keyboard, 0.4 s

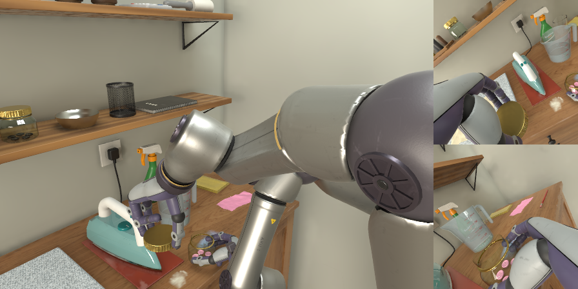R -36 575 730, -84 36 41, 43 0 90, 71, tips 17 6 137, 26 94 138, 6 94 138, -11 29 80. L -109 364 512, 1 100 1, 81 0 -59, 60, tips 17 -12 137, 26 -88 138, 5 -88 138, -11 -27 71. Camera 603, 0 33 94, 100 0 0

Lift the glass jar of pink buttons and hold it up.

R> r8 s1 x15 ring 0 0 -7 L> a3 f1 s5 q4 x14
